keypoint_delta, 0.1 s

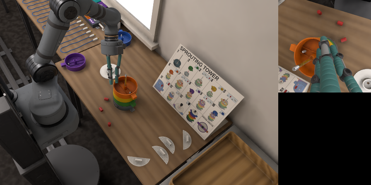R -61 914 747, 5 85 -53, -99 -2 -14, 22. Base. Camera 1092, 6 80 60, 100 -8 0

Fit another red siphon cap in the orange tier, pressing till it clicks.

R498484487492512521496504507 B500500500
